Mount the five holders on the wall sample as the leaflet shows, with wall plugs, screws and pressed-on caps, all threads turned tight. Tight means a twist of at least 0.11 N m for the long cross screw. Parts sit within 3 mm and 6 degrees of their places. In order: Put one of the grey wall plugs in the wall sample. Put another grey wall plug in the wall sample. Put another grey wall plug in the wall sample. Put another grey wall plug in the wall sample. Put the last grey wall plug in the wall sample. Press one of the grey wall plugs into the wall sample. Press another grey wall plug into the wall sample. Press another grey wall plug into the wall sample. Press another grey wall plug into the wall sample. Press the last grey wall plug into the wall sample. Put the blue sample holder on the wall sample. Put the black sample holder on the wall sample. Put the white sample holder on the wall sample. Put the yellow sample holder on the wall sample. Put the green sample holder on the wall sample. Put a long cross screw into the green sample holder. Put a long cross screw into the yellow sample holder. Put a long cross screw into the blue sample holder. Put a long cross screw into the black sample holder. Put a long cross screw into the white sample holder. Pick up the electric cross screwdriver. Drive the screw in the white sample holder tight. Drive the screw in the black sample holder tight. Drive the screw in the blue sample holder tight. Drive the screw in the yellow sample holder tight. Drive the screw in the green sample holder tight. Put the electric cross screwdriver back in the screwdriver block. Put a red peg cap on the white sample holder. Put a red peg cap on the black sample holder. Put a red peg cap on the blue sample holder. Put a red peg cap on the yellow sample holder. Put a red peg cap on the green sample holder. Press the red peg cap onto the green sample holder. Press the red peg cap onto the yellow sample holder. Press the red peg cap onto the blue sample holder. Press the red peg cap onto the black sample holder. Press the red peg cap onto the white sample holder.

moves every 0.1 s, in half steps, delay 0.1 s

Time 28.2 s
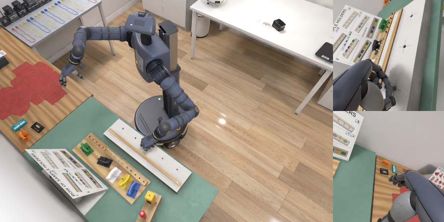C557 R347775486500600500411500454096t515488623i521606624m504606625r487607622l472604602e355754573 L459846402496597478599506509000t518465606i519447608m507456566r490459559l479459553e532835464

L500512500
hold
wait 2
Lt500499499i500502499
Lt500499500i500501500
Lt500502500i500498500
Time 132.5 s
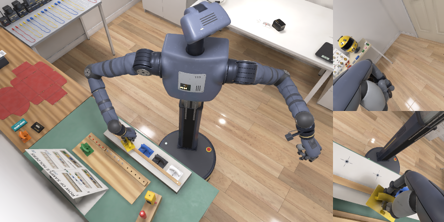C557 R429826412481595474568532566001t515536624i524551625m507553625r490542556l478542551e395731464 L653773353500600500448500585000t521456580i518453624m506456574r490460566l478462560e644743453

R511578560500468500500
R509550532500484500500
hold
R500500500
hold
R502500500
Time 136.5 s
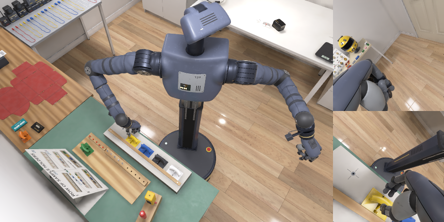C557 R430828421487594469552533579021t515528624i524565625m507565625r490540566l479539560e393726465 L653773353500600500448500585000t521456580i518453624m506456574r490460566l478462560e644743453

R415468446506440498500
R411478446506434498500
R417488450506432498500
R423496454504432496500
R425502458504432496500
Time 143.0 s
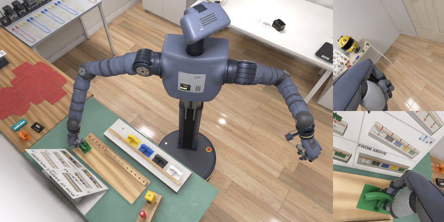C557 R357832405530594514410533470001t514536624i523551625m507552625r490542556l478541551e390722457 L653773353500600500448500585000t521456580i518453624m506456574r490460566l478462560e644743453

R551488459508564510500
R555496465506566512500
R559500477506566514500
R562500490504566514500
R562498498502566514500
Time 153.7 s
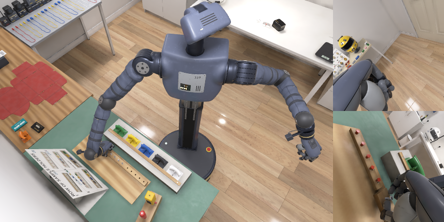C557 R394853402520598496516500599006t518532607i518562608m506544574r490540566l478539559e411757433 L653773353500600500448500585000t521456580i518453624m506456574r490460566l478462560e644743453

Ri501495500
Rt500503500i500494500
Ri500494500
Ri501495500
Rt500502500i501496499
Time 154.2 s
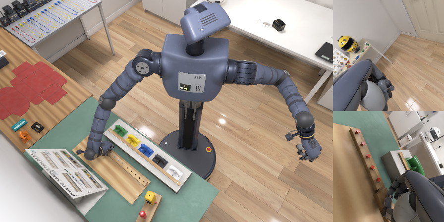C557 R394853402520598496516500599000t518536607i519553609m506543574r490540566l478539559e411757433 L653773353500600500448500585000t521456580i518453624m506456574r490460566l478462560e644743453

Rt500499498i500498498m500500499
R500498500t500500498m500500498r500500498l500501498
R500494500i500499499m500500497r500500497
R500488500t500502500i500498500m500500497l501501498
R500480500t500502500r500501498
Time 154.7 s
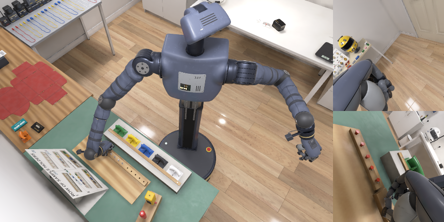C557 R394851402520598496516500599000t518536606i519552608m506544572r490540564l478540557e411757434 L653773353500600500448500585000t521456580i518453624m506456574r490460566l478462560e644743453

R500474500
R500466500
R500462500
R500474500e494494514
R500492502
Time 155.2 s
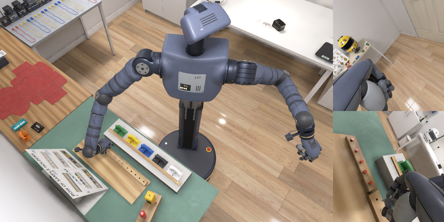C557 R394843402520598496517500599000t517536606i519552608m506544571r490541563l479540557e407753439 L653773353500600500448500585000t521456580i518453624m506456574r490460566l478462560e644743453

hold
hold
R508458490500510500500
R516416482500522500500
R522392481500532502500e461450537
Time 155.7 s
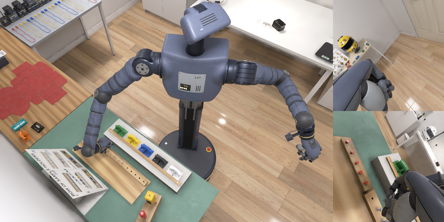C557 R396834400520598495524501597000t517536606i519552608m506544571r490541563l479540557e404750442 L653773353500600500448500585000t521456580i518453624m506456574r490460566l478462560e644743453

R528382481498540504500e461448541
R528376481496548506500e467448549
R528376483494552506500e471444551
R530376489492556506500e471430555
R530380495490558504500e474422561
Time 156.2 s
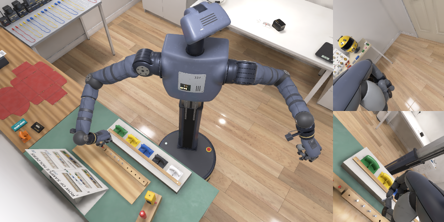C557 R404798395506598482568509573000t517536606i519552608m506544571r490541563l479540557e395734456 L653773353500600500448500585000t521456580i518453624m506456574r490460566l478462560e644743453

R528396503490552502500e484430564
R528414511490542500500e502464564
R523438525490536498500e528516573
R517466542490534496500e548544583
R514502566490540496500e575560602
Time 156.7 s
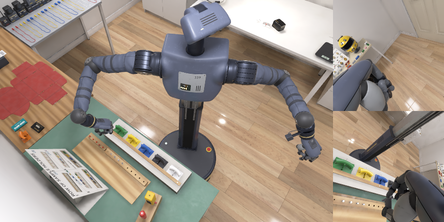C557 R410781401498596471590514541000t517536606i519552608m506544571r490541563l479540557e398730476 L653773353500600500448500585000t521456580i518453624m506456574r490460566l478462560e644743453

R516536590488550494500
R519558605486558490500
R523568607484560486500
R528576601486558484500e656522594
R530582593490556482500e640506570
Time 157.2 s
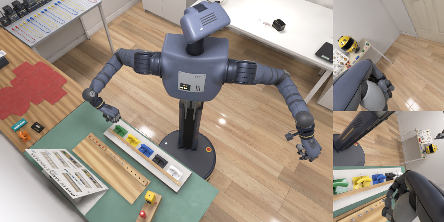C557 R415796426492592462600505492000t517536606i519552608m506544571r490541563l479540557e436743507 L653773353500600500448500585000t521456580i518453624m506456574r490460566l478462560e644743453

R526588583492554482500
R522598573492552484500
R515608554494546484500
R503616530496542486500
R492614504498536490500
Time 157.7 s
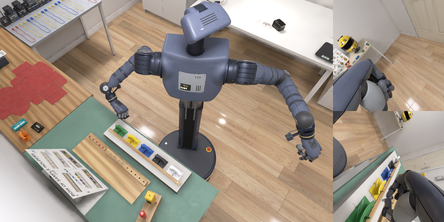C557 R419824443488591461584488447000t517536606i519552608m506544571r490541563l479540557e462750510 L653773353500600500448500585000t521456580i518453624m506456574r490460566l478462560e644743453

R482604484498526496500e505558448
R481574480500516498500
R490532488
R498506498
R500498502500500502500
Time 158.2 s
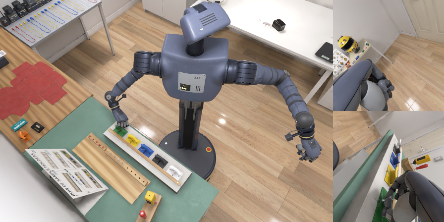C557 R416841440486591462576485437000t517536606i519552608m506544571r490541563l479540557e461759501 L653773353500600500448500585000t521456580i518453624m506456574r490460566l478462560e644743453

hold
hold
hold
hold
hold
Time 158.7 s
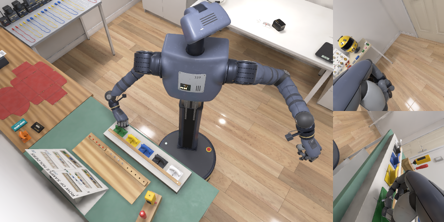C557 R416840440485591462576486436000t517536606i519552608m506544571r490541563l479540557e462759502 L653773353500600500448500585000t521456580i518453624m506456574r490460566l478462560e644743453

hold
R498506498498500500500
R496512496496500498500
R496512494
R498508496
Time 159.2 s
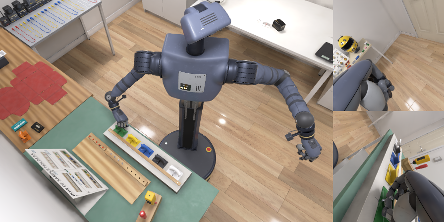C557 R416842439486591460576484437000t517536606i519552608m506544571r490541563l479540557e461760500 L653773353500600500448500585000t521456580i518453624m506456574r490460566l478462560e644743453

R500506498
R500504500
R500504500
hold
R500502500
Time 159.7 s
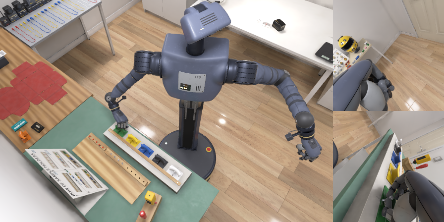C557 R416843439486591460576484437000t517536606i519552608m506544571r490541563l479540557e460761499 L653773353500600500448500585000t521456580i518453624m506456574r490460566l478462560e644743453

hold
hold
R500500500
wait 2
R498500500502500498500
R498502500504500496500e486494506
R500504498508500494500
R498506498510500492500
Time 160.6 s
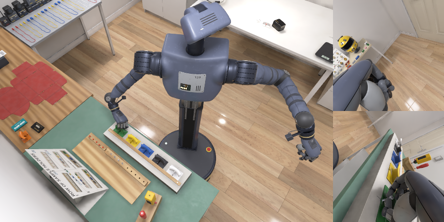C557 R416844439488592463575484436000t517536606i519552608m506544571r490541563l479540557e458760500 L653773353500600500448500585000t521456580i518453624m506456574r490460566l478462560e644743453

R498504498508500494500
hold
hold
hold
hold
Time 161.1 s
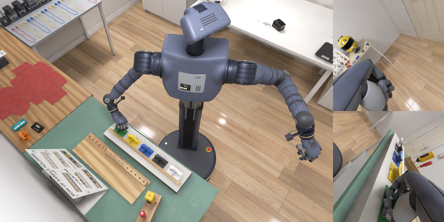C557 R416845439491594467575485436000t517536606i519552608m506544571r490541563l479540557e456760500 L653773353500600500448500585000t521456580i518453624m506456574r490460566l478462560e644743453

hold
R500500502
hold
hold
hold
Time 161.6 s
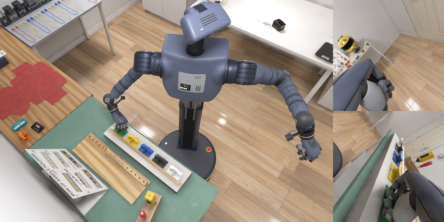C557 R416845439491594467575485436000t517536606i519552608m506544571r490541563l479540557e456760500 L653773353500600500448500585000t521456580i518453624m506456574r490460566l478462560e644743453

hold
Rt500499500i500499500
Rt500498500i500502500
Rt500497500i500503500
Rt500496501i499505500
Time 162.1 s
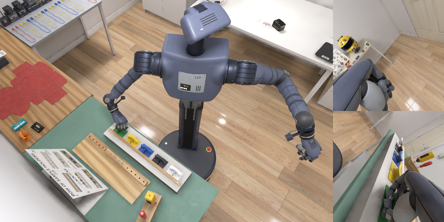C557 R416845439491594467575485436000t517535606i519553608m506544571r490541563l479540557e456760500 L653773353500600500448500585000t521456580i518453624m506456574r490460566l478462560e644743453

Rt500496500i499508500m500500501r500500501l500500501
Rt500499500m500500502r500500502
Rl500500502
R502494500m500500502r500500502
R504482504t500501500m500500502l500499501
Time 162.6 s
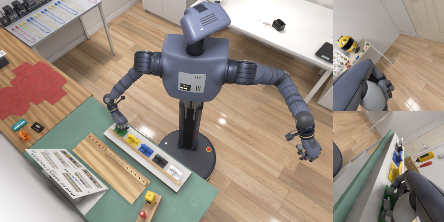C557 R416845439491594467575485436005t517532606i518561608m506544572r490541564l479540558e456760500 L653773353500600500448500585000t521456580i518453624m506456574r490460566l478462560e644743453

R506470508
R510458512
R510462510
R504482504
R500496500
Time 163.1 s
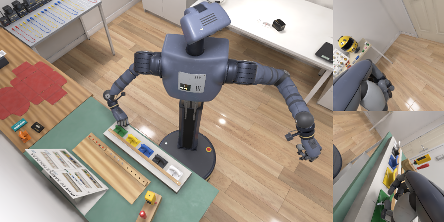C557 R418836442491594467575485436004t517533606i518561608m506543574r490541565l479539559e459755505 L653773353500600500448500585000t521456580i518453624m506456574r490460566l478462560e644743453

hold
hold
R496484492500502500500t500499500i500501499
R493468480502504500500
R483472456504512500500
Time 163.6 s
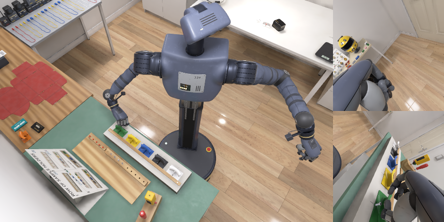C557 R417833439490594468574485434005t517532606i518562608m506543574r490541565l479539559e458754506 L653773353500600500448500585000t521456580i518453624m506456574r490460566l478462560e644743453

R472488427506522500500t500499500e489522476
R462504405510532500500e485536460
R459514395512540502500e481542450
R459518393514542500500e479546441
R459522393514542500500
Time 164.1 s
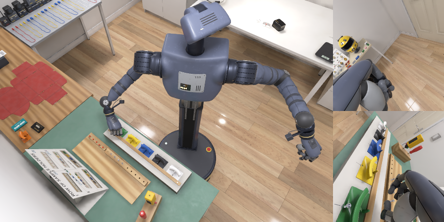C557 R408833418483596480554492416006t517531606i518562607m506543574r490541565l479539559e453763494 L653773353500600500448500585000t521456580i518453624m506456574r490460566l478462560e644743453

R460528401512538500500
R466534413508532498500
R477542441506520498500
R489544470504510500500
R496528490
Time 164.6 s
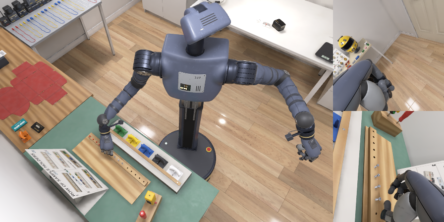C557 R399843396481598494528500404006t517531606i518562607m506543574r490541565l479539559e449773476 L653773353500600500448500585000t521456580i518453624m506456574r490460566l478462560e644743453

hold
R500500502
hold
R500504500
R500516500500502500500
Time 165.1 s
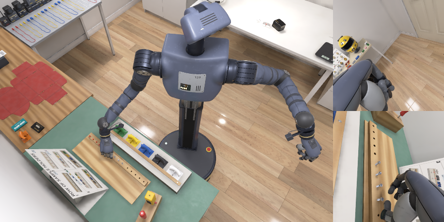C557 R399845395480598494528500404006t517531606i518562607m506543574r490541565l479539559e449773476 L653773353500600500448500585000t521456580i518453624m506456574r490460566l478462560e644743453

R500528500
R500532500
R500530502
R502518502
R500506500
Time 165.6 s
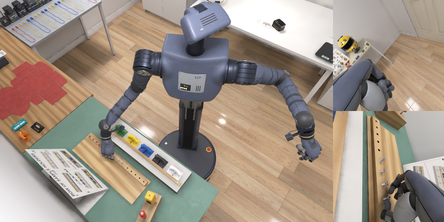C557 R399853396480598495527500404006t517531606i518562607m506543574r490541565l479539559e449774473 L653773353500600500448500585000t521456580i518453624m506456574r490460566l478462560e644743453

hold
hold
Rt500504500i500496500
Rt500505500
Ri500496500
Ri500495500
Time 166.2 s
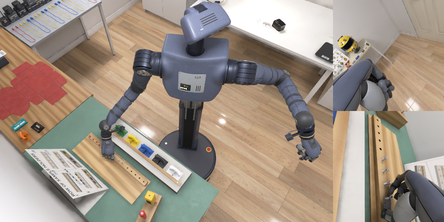C557 R399853396480598494527500404001t517535606i518559608m506543574r490541565l479539559e449774473 L653773353500600500448500585000t521456580i518453624m506456574r490460566l478462560e644743453

Rt500501500
Rt500501500i500495500
Rt500502500i500495500
Rt500503500
Rt500499499i500499499
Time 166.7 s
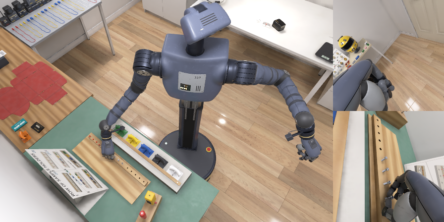C557 R399853396480598494527500404000t517537607i519554608m506543574r490541565l479539559e449774473 L653773353500600500448500585000t521456580i518453624m506456574r490460566l478462560e644743453

Rt500500499m500500499r500500499l500500499
Rt501502498i501497498m500500497r500500498l500501498
R500494500i500497499r500500497
R500488500m500500497l501501498
R500480500
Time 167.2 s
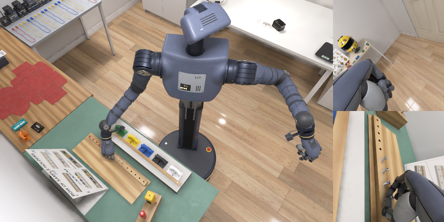C557 R399852396480598494527500404000t518537606i519552608m507543571r490541563l478540557e449774473 L653773353500600500448500585000t521456580i518453624m506456574r490460566l478462560e644743453

R500474500t500502500
R500466502
R500462502
R500474500
hold
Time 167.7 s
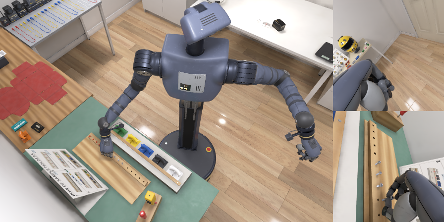C557 R399843396480598494527500404000t518537607i519552608m507544570r490541563l479540556e449773477 L653773353500600500448500585000t521456580i518453624m506456574r490460566l478462560e644743453

hold
hold
hold
R526466505496490498500
R556430513494478492500
R573412524490464482500
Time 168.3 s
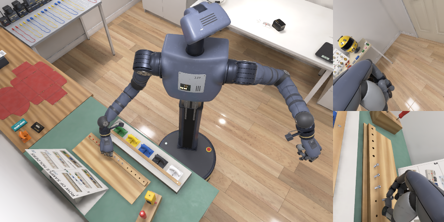C557 R405836397483598491534497406000t518537607i519552608m507544570r490541562l479540556e450771482 L653773353500600500448500585000t521456580i518453624m506456574r490460566l478462560e644743453

R579408532487454472500
R579418544481450472500e491464550
R577436558479454477500e513468550
R580458578476462491500e548464563
R584480594474470505500e582458572
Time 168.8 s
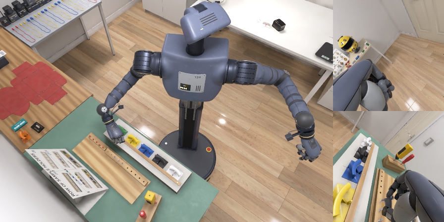C557 R425817408507596474564476427000t518537607i519552608m507544570r490541562l479540556e453761498 L653773353500600500448500585000t521456580i518453624m506456574r490460566l478462560e644743453

R578504588478482517500
R564528568483492524500
R541560539489498528500
R518586512493504528500
R496598490497506522500e523524475
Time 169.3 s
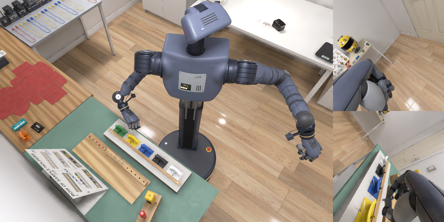C557 R441825425492591459577479439000t518537607i519552608m507544570r490541562l479540556e476755506 L653773353500600500448500585000t521456580i518453624m506456574r490460566l478462560e644743453

R485592480500506516500e479524477
R488556486500504510500e472512489
hold
R500500502
hold
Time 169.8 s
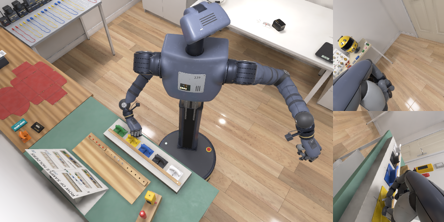C557 R438840422481589458576487436000t518537607i519552608m507544570r490541562l479540556e473758503 L653773353500600500448500585000t521456580i518453624m506456574r490460566l478462560e644743453

hold
R498506498
R498512496498500500500e486502500
R498512496e480498504
R498508500e482496504
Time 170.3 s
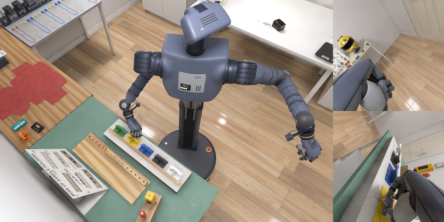C557 R438842421481589458576486436000t518537607i519552608m507544570r490541562l479540556e470758503 L653773353500600500448500585000t521456580i518453624m506456574r490460566l478462560e644743453

R500504500e484496504
R500504498e484496506
R500504500e484496506
R500504502e486494504
Re492496502
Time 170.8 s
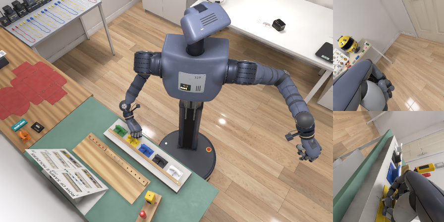C557 R438843421481589458576486436000t518537607i519552608m507544570r490541562l479540556e466757504 L653773353500600500448500585000t521456580i518453624m506456574r490460566l478462560e644743453

hold
hold
hold
R498500500502500498500
R498502500504500496500e478496503
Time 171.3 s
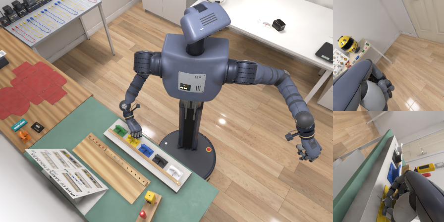C557 R438843422481589458576486436000t518537607i519552608m507544570r490541562l479540556e466757504 L653773353500600500448500585000t521456580i518453624m506456574r490460566l478462560e644743453

R498504498508500494500
R498506498510500492500
R498504498508500494500
hold
hold
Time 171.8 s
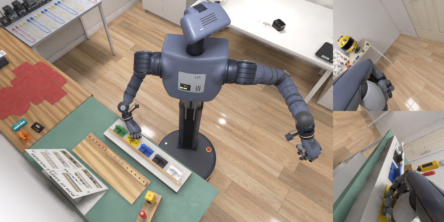C557 R438845421485592464575487435000t518537607i519552608m507544570r490541562l479540556e460756504 L653773353500600500448500585000t521456580i518453624m506456574r490460566l478462560e644743453

hold
Rt500501499i500499500
Rt500499500i500499500
Rt500498500i500502500
Rt500497500i500503500
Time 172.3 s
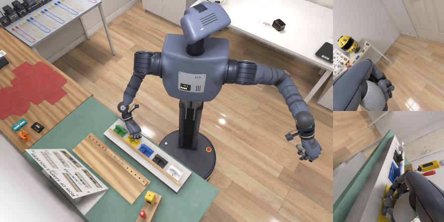C557 R438845421485592464575487435000t517536607i519552608m507544570r490541562l479540556e460756504 L653773353500600500448500585000t521456580i518453624m506456574r490460566l478462560e644743453

Rt500496500i499505500
Rt500496500i499507500m500500501r500500501l500500501
Rt500498500m500500502r500500502l500500502
hold
R500494502m500500502r500500502
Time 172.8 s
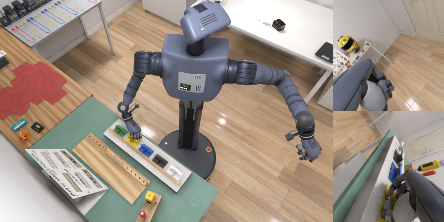C557 R438845421485592464575487435004t517532606i518560608m507543572r490541564l479540558e460756504 L653773353500600500448500585000t521456580i518453624m506456574r490460566l478462560e644743453

R504482504m500500502l500499501
R508470508r500500501
R510458512
R508462510m500500501l500500501
R504482504r500500501
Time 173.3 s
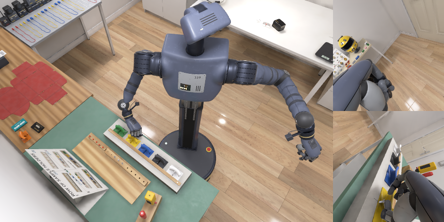C557 R439837423485592464575487435004t517532606i518561608m507543573r490541565l479539559e461751509 L653773353500600500448500585000t521456580i518453624m506456574r490460566l478462560e644743453

hold
hold
hold
R484486486502504498500t500499500i500502500
R467474465504512498500
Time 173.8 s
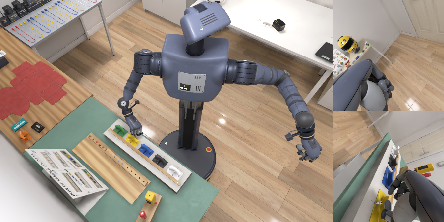C557 R439836423485592465575487435004t517532606i518561608m507543574r490541566l478539560e460751509 L653773353500600500448500585000t521456580i518453624m506456574r490460566l478462560e644743453

R445476441510522498500
R426484422516532496500e451536457
R418500414518540494500
R418516416516546494500
R422534420514546496500
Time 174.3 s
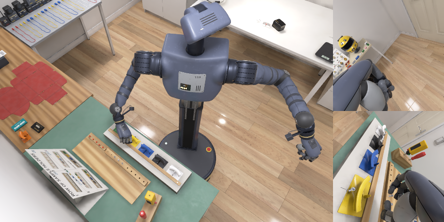C557 R421833405481596481554494416006t517532606i518563608m507543574r490541566l478539560e449761496 L653773353500600500448500585000t521456580i518453624m506456574r490460566l478462560e644743453

R426546428510544496500
R443550447506530498500
R463546467504516500500
R482530484502508500500
R494514494
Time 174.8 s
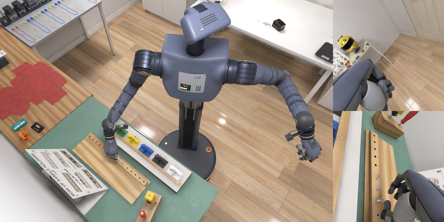C557 R405844390480598494527500404006t517532606i518563608m507543574r490541566l478539560e446771478 L653773353500600500448500585000t521456580i518453624m506456574r490460566l478462560e644743453

hold
hold
hold
hold
R500514500
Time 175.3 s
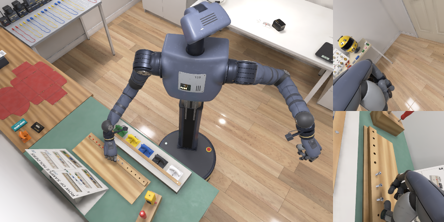C557 R405845390480598494527500404006t517532606i518563608m507543574r490541566l478539560e446772477 L653773353500600500448500585000t521456580i518453624m506456574r490460566l478462560e644743453

R502530502
R502534500
R500530500
R500518500
hold
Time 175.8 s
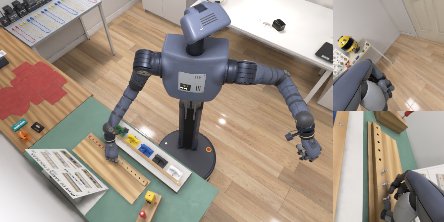C557 R405853390480598494527500404006t517532606i518563608m507543574r490541566l478539560e446773474 L653773353500600500448500585000t521456580i518453624m506456574r490460566l478462560e644743453

hold
R500500502
Rt500504500i500495500
Rt500505500
Ri500495500
